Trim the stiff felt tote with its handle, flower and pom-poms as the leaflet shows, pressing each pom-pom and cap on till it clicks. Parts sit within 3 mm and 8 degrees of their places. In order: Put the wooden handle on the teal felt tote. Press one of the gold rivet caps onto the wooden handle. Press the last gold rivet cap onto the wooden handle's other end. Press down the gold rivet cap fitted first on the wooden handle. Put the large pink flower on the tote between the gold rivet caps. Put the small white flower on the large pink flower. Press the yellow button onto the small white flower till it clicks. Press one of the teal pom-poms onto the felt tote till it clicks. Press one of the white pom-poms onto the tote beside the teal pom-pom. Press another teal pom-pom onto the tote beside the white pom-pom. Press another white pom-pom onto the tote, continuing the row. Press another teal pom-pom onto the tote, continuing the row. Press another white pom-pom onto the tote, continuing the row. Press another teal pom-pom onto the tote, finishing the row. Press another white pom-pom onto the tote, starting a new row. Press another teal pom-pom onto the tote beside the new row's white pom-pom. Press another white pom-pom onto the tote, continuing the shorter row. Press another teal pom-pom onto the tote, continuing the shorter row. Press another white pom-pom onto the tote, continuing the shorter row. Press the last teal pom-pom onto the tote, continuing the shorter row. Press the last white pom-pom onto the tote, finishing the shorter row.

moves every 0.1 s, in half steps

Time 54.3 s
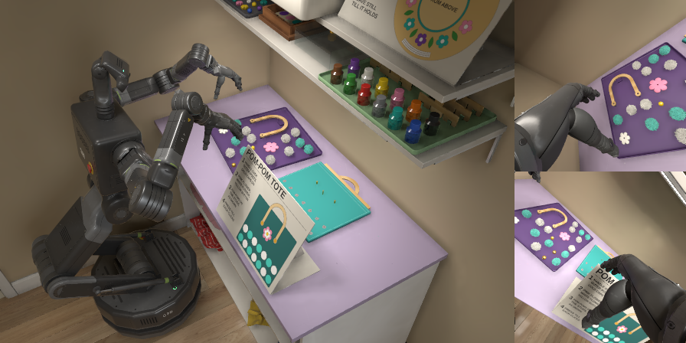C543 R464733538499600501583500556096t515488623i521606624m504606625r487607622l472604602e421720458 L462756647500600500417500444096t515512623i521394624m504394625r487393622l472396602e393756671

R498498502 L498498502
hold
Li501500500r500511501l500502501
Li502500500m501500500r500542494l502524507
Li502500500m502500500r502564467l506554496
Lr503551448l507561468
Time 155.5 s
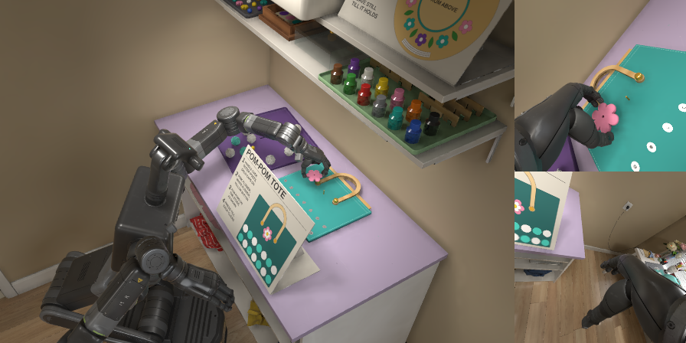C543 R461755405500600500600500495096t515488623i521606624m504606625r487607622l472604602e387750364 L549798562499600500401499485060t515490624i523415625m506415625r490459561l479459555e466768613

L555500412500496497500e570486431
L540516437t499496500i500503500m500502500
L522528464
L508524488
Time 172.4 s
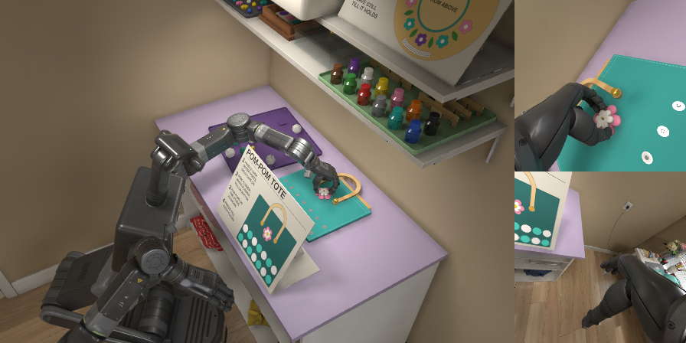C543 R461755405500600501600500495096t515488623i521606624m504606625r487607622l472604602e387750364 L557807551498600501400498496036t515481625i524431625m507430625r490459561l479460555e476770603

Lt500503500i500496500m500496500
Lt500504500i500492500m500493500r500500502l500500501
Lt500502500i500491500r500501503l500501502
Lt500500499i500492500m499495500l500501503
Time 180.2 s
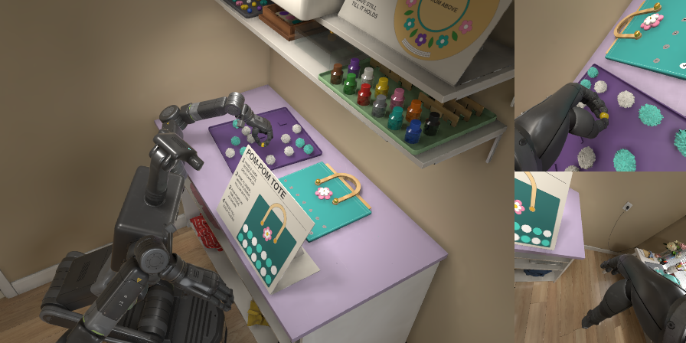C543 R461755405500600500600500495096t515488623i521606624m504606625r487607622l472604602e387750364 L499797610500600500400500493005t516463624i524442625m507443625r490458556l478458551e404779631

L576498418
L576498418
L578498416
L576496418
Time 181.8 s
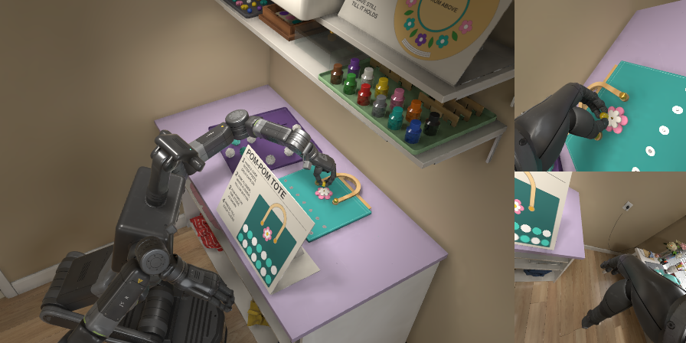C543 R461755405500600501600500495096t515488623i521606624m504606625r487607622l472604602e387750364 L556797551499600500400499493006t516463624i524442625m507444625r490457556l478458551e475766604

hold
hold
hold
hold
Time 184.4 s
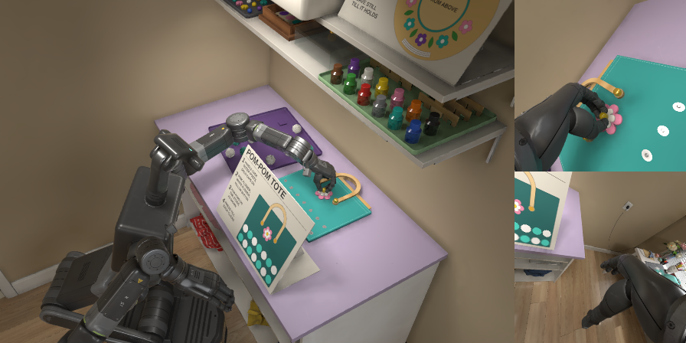C543 R461755405500600501600500495096t515488623i521606624m504606625r487607622l472604602e387750364 L556805551500600500400500493006t516463623i524442625m506444625r490457556l478458551e475770604

hold
hold
hold
hold
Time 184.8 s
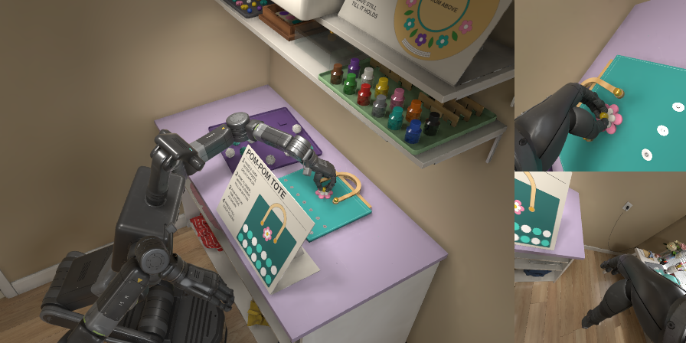C543 R461755405500600501600500495096t515488623i521606624m504606625r487607622l472604602e387750364 L556804551500600500400500493006t516463623i524442625m506443625r490457556l478458551e475769604

hold
hold
L499498501t501485495i498508498m499509496
L499504501t500495498i499503499m500503498
Lt500501500i500499500m500499500
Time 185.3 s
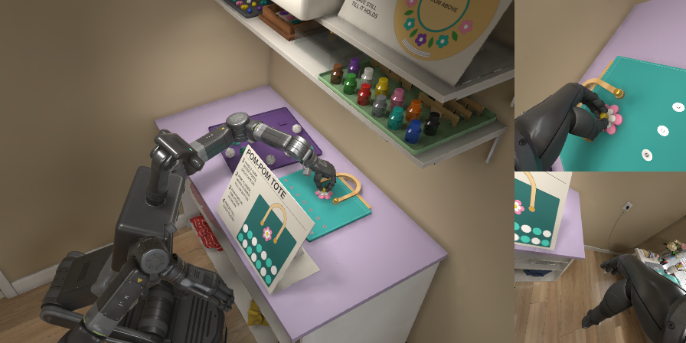C543 R461755405500600501600500495096t515488623i521606624m504606625r487607622l472604602e387750364 L556805551500600500400500493007t516464623i524441626m506443625r490457556l478458551e475770604

L497502500t500502500
Lt500502500i500498500m500498500
Lt500502500i500498500m500498500
Lt500505500i500495499m500493499r500501501l500501501
Li500496500m500492500r500501502l500500503
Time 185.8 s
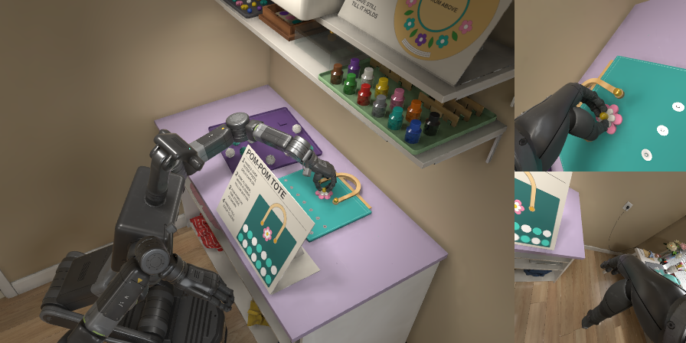C543 R461755405500600501600500495096t515488623i521606624m504606625r487607622l472604602e387750364 L556805551500600500400500493014t515467624i524438625m506439625r490457556l478458551e475770604

Lt500504501i500498500m500494500r500502506l500501504
Lm500499500r500501504l501502506
Lr500501507
Lr500501505l500500502
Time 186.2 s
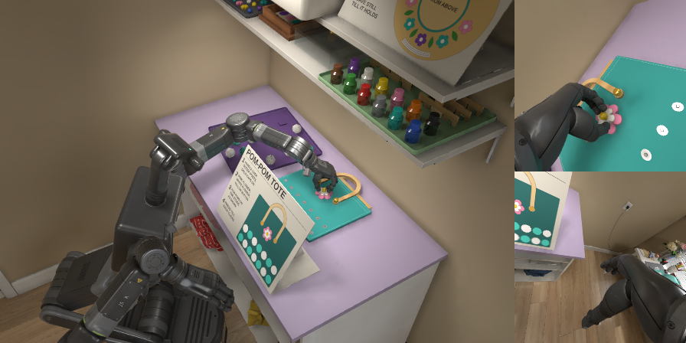C543 R461755405500600501600500495096t515488623i521606624m504606625r487607622l472604602e387750364 L556805551500600500400500493021t515471624i524435625m506435625r490459562l479460557e475770604

Lr500501503l500500502
Lr500500502
Li499500500r500500501
L496486504t500506500i499493500m500495500l501501501
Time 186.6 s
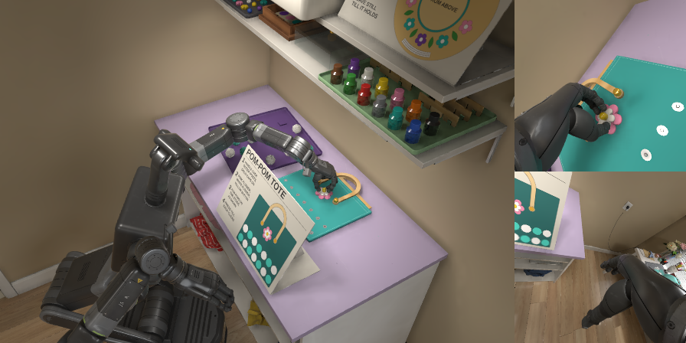C543 R461755405500600501600500495096t515488623i521606624m504606625r487607622l472604602e387750364 L556805551500600500400500493021t515471625i524435625m506435625r490460566l478460559e475770604

L491462508500502500500t500511500i499486500m500489500e496482504
L472450525i500488500e478476520
L444464551500506500500i501494500
L423484573500508500500t500503500i501500500
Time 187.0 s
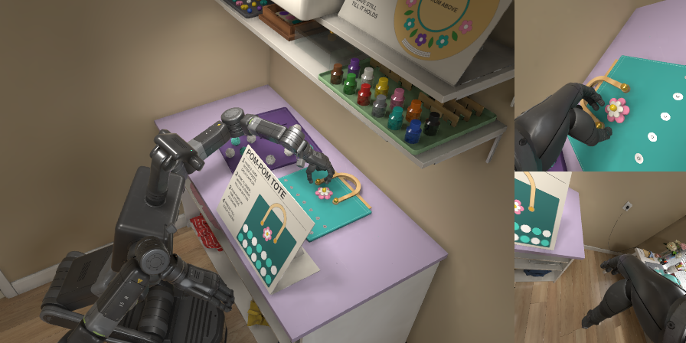C543 R461755404500600501600500495096t515488623i521606624m504606625r487607622l472604602e387750364 L549798558500600500400500496043t515482625i524423625m506424625r490460566l479461560e470767609

L414498583500508500500
L414498583500508500500
L412498579500510500500
L408498575500512503500
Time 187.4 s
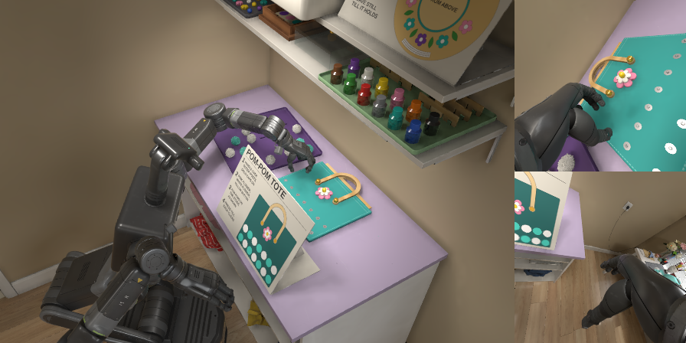C543 R461755405500600501600500495096t515488623i521606624m504606625r487607622l472604602e387750364 L532798574501600500400501502044t515483625i524424625m506424625r490460566l479461560e451770622

L404498570500514503500
L399498564500516500500
L395498557500518500500
L391498550501520501500
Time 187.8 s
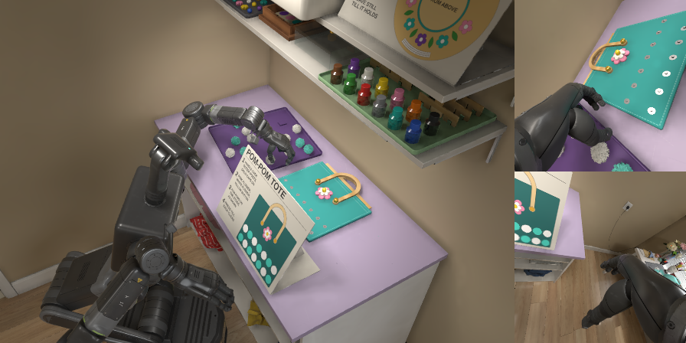C543 R461755405500600501600500495096t515488623i521606624m504606625r487607622l472604602e387750364 L512798586501600500401501513044t515483625i524424625m506424625r490460566l479461560e429774630

L390498543500522503500e383522514
L398498533499522501500e394528504
L412498525499520501500
L440498514500514500500
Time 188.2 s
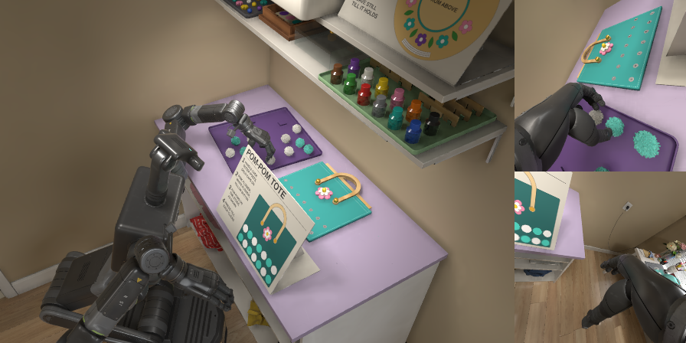C543 R461755405500600501600500495096t515488623i521606624m504606625r487607622l472604602e387750364 L494798592501600500404501527044t515483625i524424625m506424625r490460566l479461560e407779632

L468498507
L493498501
hold
hold
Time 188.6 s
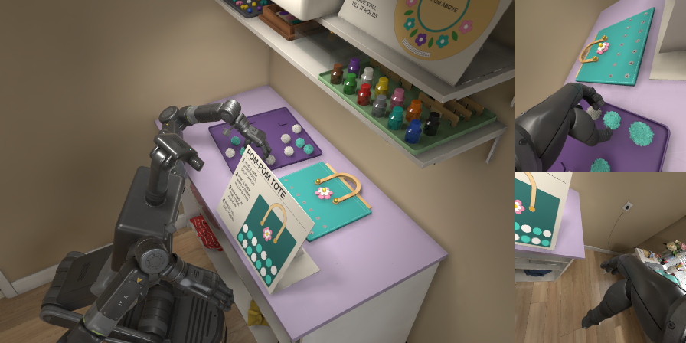C543 R461755405500600500600500495096t515488623i521606624m504606625r487607622l472604602e387750364 L491798592501600500404501528044t515483625i524424625m506424625r490460566l479461560e403779631

hold
hold
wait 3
L500516500
L500534500t500498500
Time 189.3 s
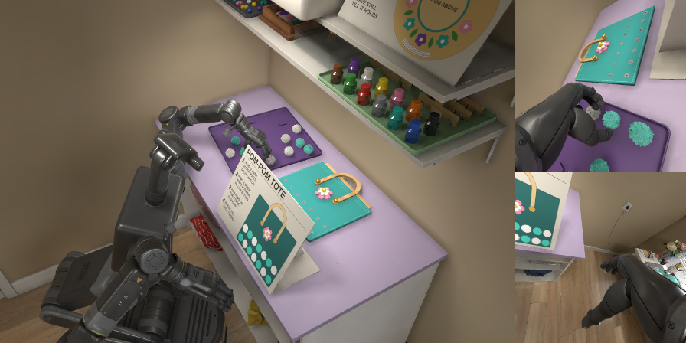C543 R461755405500600501600500495096t515488623i521606624m504606625r487607622l472604602e387750364 L492800592500600500404500528044t515483625i524424625m506424625r490460566l479461560e403779631

L500544500i500501500m500501500
L500540500
L500526500
L499510499
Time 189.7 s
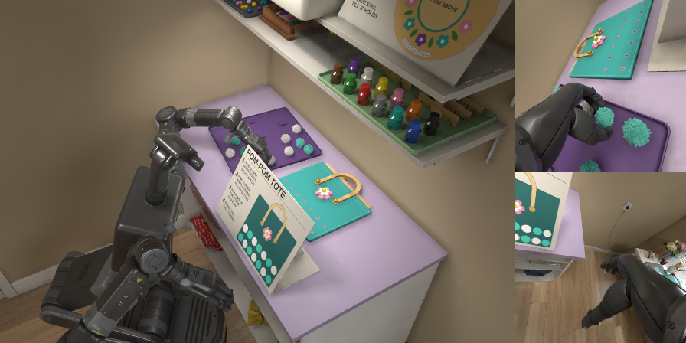C543 R461755405500600500600500495096t515488623i521606624m504606625r487607622l472604602e387750364 L492807593500600500404500528041t515481625i524425625m506425625r490460566l479461560e400780631

hold
Lt500497500i500503500m500502500
Lt500491500i500508500m500508500
Lt500495500i500510500m500510500
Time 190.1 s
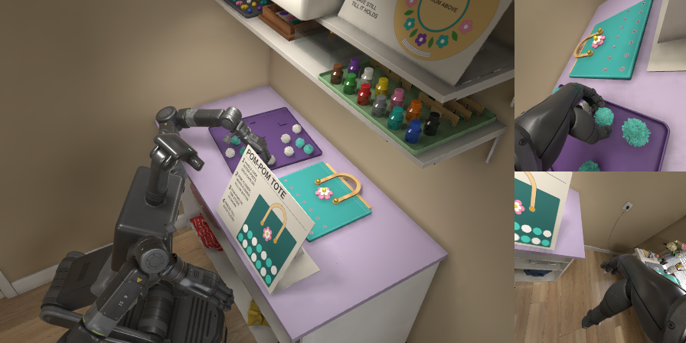C543 R461755405500600501600500495096t515488623i521606624m504606625r487607622l472604602e387750364 L491807592500600500404500528035t515478625i524428625m506427625r490460566l479461560e400780631

L500500500t500495500i500505500m500505500
Lt500493498i499502499m500502499
L500500500t502478494i498507498m500506497r500500497l500500498
Lt503466488i498514496m500513495
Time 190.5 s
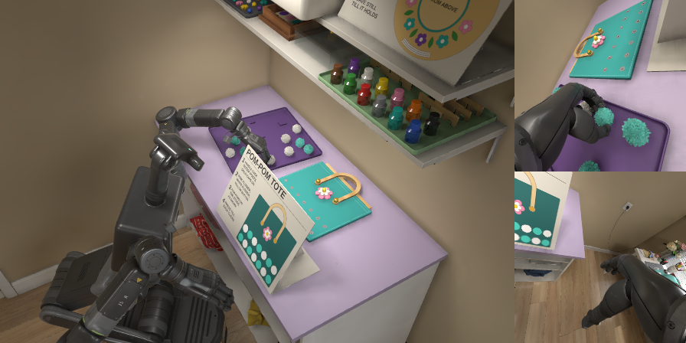C543 R461755405500600500600500495096t515488623i521606624m504606625r487607622l472604602e387750364 L491807592500600500404500528029t515474624i524431625m506430625r490460565l479461559e400780631

Lt504465486i498517494m499516493r500500497l501500497
Li498519494m499518493r500500497l501499497
Lr500500497
Lr500500497l500500498
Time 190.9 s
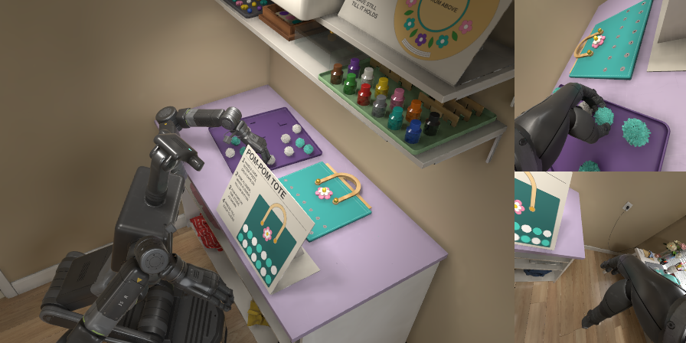C543 R461755405500600501600500495096t515488623i521606624m504606625r487607622l472604602e387750364 L491807592500600500404500528027t515473624i524431625m505431625r490460561l479460555e400780631

Lr500500497l500500498
hold
Lt503468488i497517495m500517494r500499497l500499498
L500486500
L500462500t503470489m500516494l500499498
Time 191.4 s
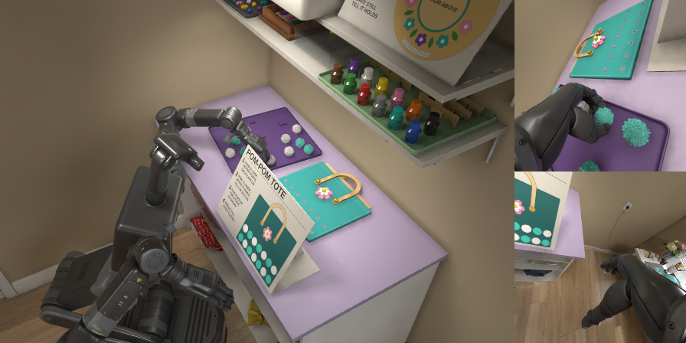C543 R461755405500600500600500495096t515488623i521606624m504606625r487607622l472604602e387750364 L491806592500600500404500528027t515473624i524431625m506431625r491459558l479460553e400779631

L505440490500504500500t503471489i498516495m500515494r499499499
L513428475500512500500t502472490i498516496l500499499
L522440459501522501500i498515496m500514494r499499499l500499499
L531466445501530501500t502473491r500499499
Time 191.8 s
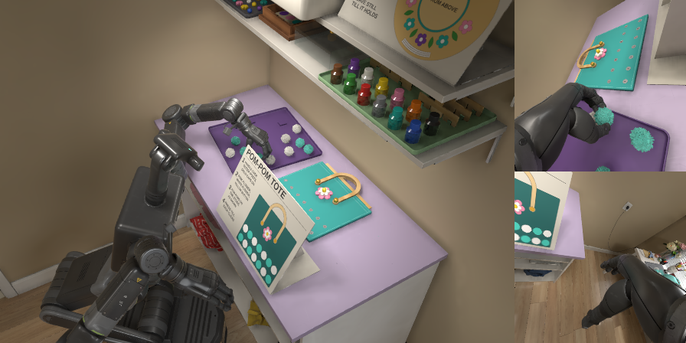C543 R461755405500600500600500495096t515488623i521606624m504606625r487607622l472604602e387750364 L493796590501600500406501533027t515473624i524431625m506431625r490459557l478459552e409778632

L537488434499534501500m500514495r500498499
L539498430499536501500t502473491
L538498428500538500500t502473491i498514496m500513495
L536498430500538500500
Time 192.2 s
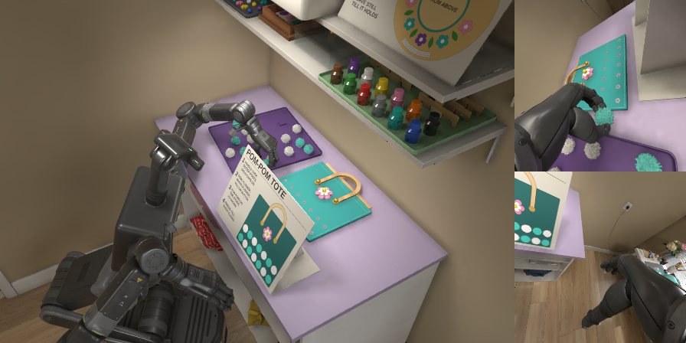C543 R461755405500600500600500495096t515488623i521606624m504606625r487607622l472604602e387750364 L501793575499600500418499557028t515474624i524431625m506431625r490457556l478458551e424774631

L533498435499534499500
L528500448499528499500t503472490i498515496m500514495e554488489
L519498464499518499500e536486492
hold
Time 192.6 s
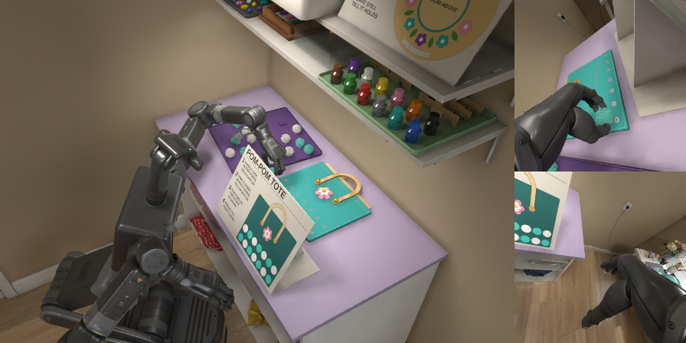C543 R461755405500600500600500495096t515488623i521606624m504606625r487607622l472604602e387750364 L507793565499600500430500572028t515474624i524432625m506431625r490457556l478458551e435772629

hold
hold
hold
hold
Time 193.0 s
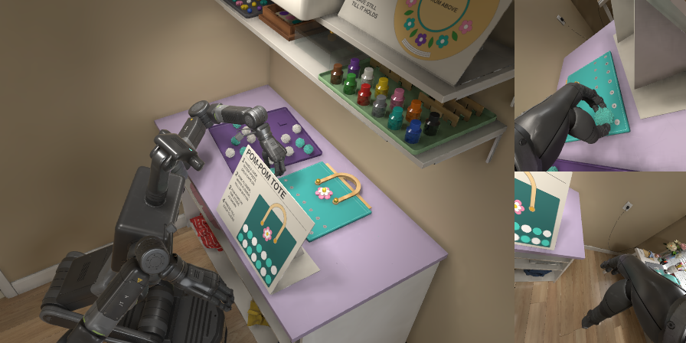C543 R461755405500600501600500495096t515488623i521606624m504606625r487607622l472604602e387750364 L507793564500600500431500572028t515474624i524432626m506431625r490457556l478458551e436772629

L499520499
L497542500
L499552501
L499546501
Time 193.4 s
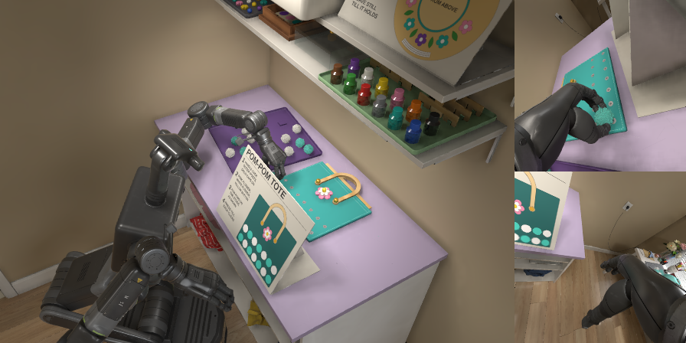C543 R461755405500600501600500495096t515488623i521606624m504606625r487607622l472604602e387750364 L507800564500600500431500572028t515474624i524432626m506431625r490457556l478458551e434773629

L499536501
L499528501
L499524499
L497528500
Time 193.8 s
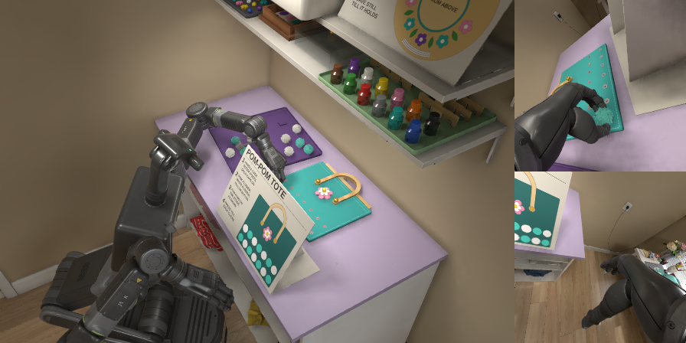C543 R461755405500600501600500495096t515488623i521606624m504606625r487607622l472604602e387750364 L507804564501600499431501572028t515474624i524432625m506431625r490457556l478458551e432774630

L499528501501502501500
L499526501t503469488i498516495m499515494
Lt504466487i497517495m499516494
hold
Lt504465486m500516494
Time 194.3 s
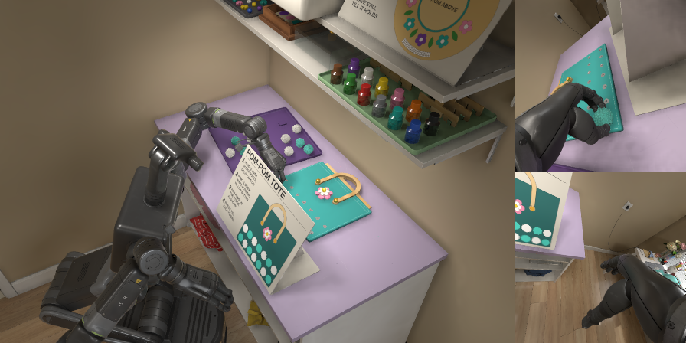C543 R461755405500600501600500495096t515488623i521606624m504606625r487607622l472604602e387750364 L507805564502600499431502572028t514474624i524432625m505431624r490457556l478458551e432774630

L499518501
L500506503
L500494503
L499486501
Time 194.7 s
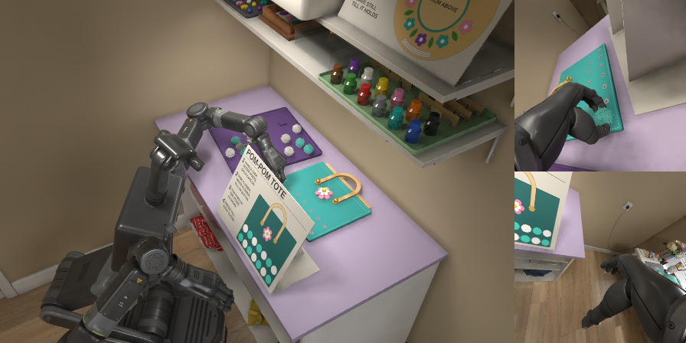C543 R461755405500600501600500495096t515488623i521606624m504606625r487607622l472604602e387750364 L507804564500600500431500573027t515474624i524432625m506431625r490457556l478458551e433774630

L499484501
L497484500t504467488m500516494
Lt504469488i498516495m500515494
Lt503470489
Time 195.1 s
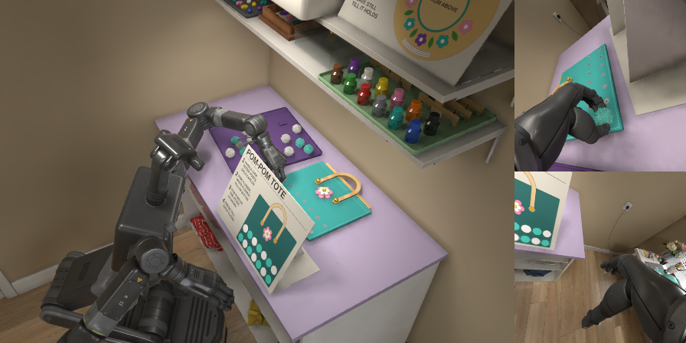C543 R461755405500600500600500495096t515488623i521606624m504606625r487607622l472604602e387750364 L507803564500600500431500573027t515473624i524431626m506431625r490457556l478458551e433774630

Lt503472490i498515495m500514494
Lt502479494i499511497m500511496
L497502500t501493498i500504499m500504499
L497510500t500501500i500499500m500499500
Li499498500
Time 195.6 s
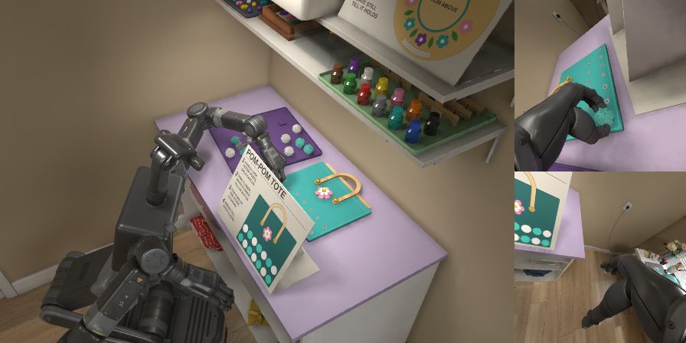C543 R461755405500600501600500495096t515488623i521606624m504606625r487607622l472604602e387750364 L507804564500600500431500573030t515475624i524430625m505430625r490457556l478458551e433774630

Lt500501500i499498500m500498500
Lt500502500i500498500m500498500
Lt500507500i500495500m500494500r500501501l500501501
Lm501494500r500501502
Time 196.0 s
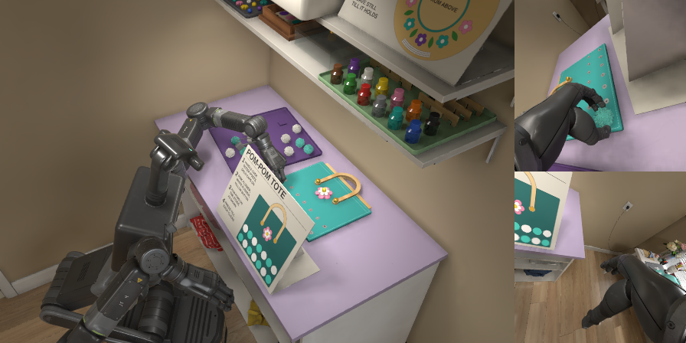C543 R461755405500600501600500495096t515488623i521606624m504606625r487607622l472604602e387750364 L507804564500600500431500573039t514479624i524426626m505425625r490457556l478459551e433774630

Lt500503500i500498500m501497500r500502506l501502505
L500496500t501502500i500498500m501498500r500501504l501501503
L500478503i500499500m500501500r500503504l501501506
L499458511r500501505
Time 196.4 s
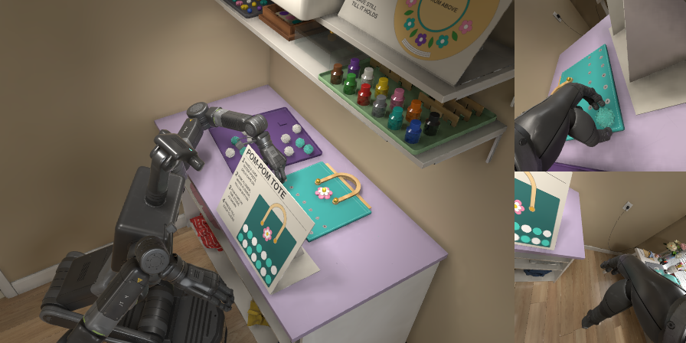C543 R461755405500600501600500495096t515488623i521606624m504606625r487607622l472604602e387750364 L507802564500600500431500573044t515482624i524424626m506423625r490460562l479461557e433774630

L497460541t500501500m500501500l500501504
L495476575r500499503l500500502
L494490597
L495496602
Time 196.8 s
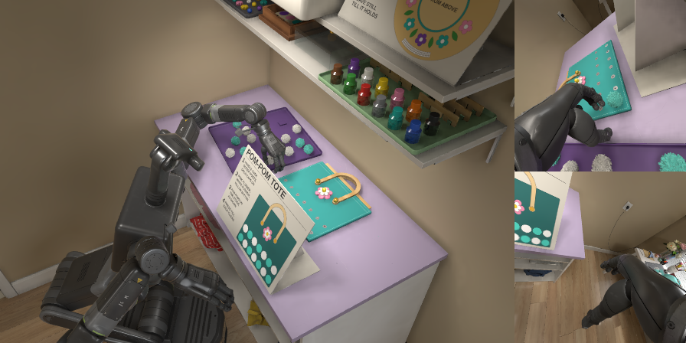C543 R461755405500600501600500495096t515488623i521606624m504606625r487607622l472604602e387750364 L506798579500600500431501573044t515483624i524424626m506424625r490460566l479461560e428774631

L495500599
L495498596
L494498583
L495498563
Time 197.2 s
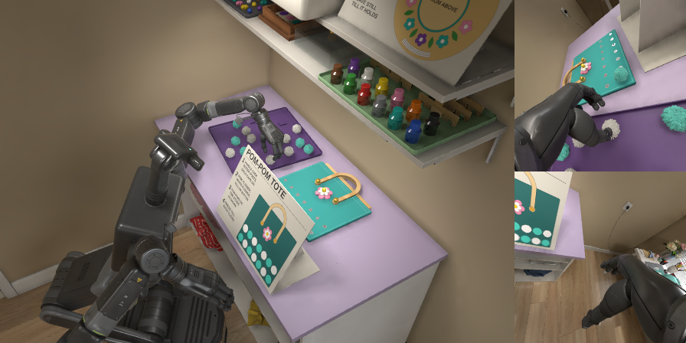C543 R461755405500600501600500495096t515488623i521606624m504606625r487607622l472604602e387750364 L506798597500600499431501573044t515483624i524424626m506424625r490460566l479461560e421775632

L497500535
L498498513
hold
hold
hold
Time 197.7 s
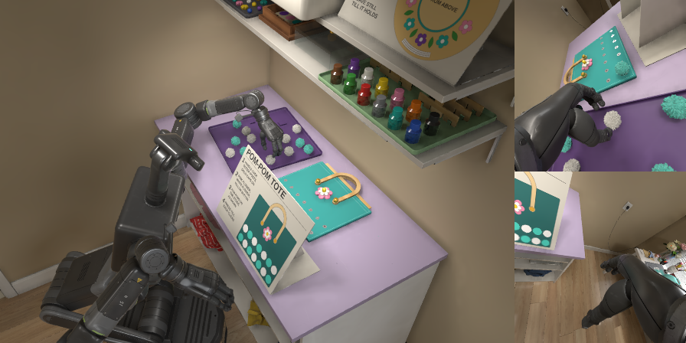C543 R461755405500600501600500495096t515488623i521606624m504606625r487607622l472604602e387750364 L505798600500600500431500573044t515483624i524424626m506424625r490460566l479461560e420775632

L500516497
L499536496i500501500
L497546497t500495500i500503500m500503500l500500499
L499540499t500498500i500501500m500501500l501500500
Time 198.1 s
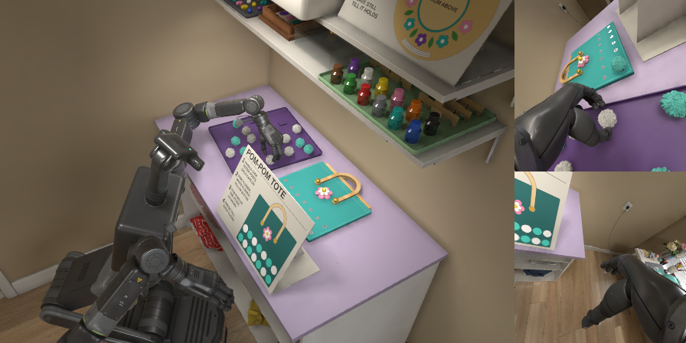C543 R461755405500600500600500495096t515488623i521606624m504606625r487607622l472604602e387750364 L505805599500600500431500573040t515481624i524426626m506425625r490460566l478461559e418776632

L499524499t500495500i500502500m500503500
L499510499t500501500i500499500m500499500
hold
Lt500499500i500503500m500503500
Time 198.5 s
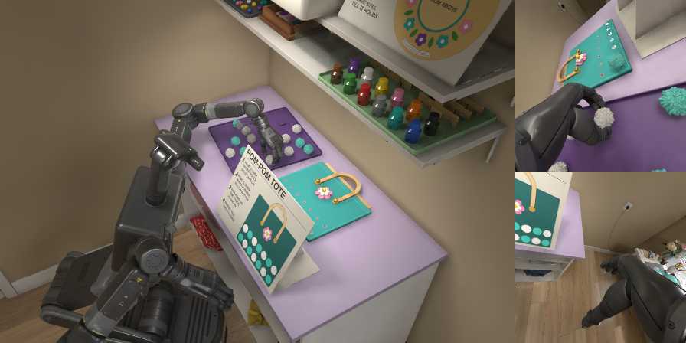C543 R461755405500600500600500495096t515488623i521606624m504606625r487607622l472604602e387750364 L505807599500600500431500573040t515480624i524425626m506425625r490460566l479461560e417776632

Lt500494500i500505500m500506500
Lt500490500i500505500
Lt500496500i500506500m500505500
L500500500t500501500i500501500m500501500
Lt501488497i499507498m500508497r500500499l500500499
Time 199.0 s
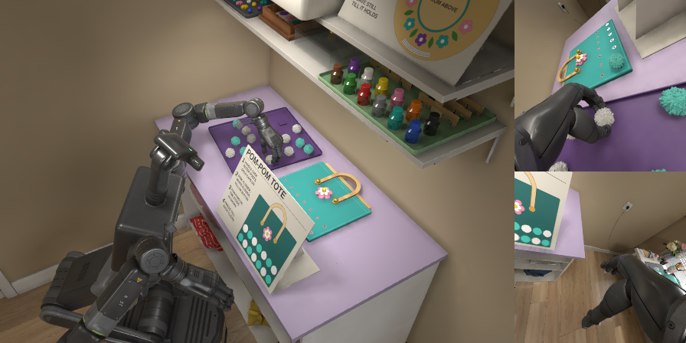C543 R461755405500600500600500495096t515488623i521606624m504606625r487607622l472604602e387750364 L505807599500600500431500573032t515477625i524431626m506430626r490460566l479461560e417776632

Lt502473492i498512497m499512495r500500497l500500497
Lt504464486i498517495m499517493
L499498499r500500497
Lt503466486i498518494m500517493r500500497l501500498
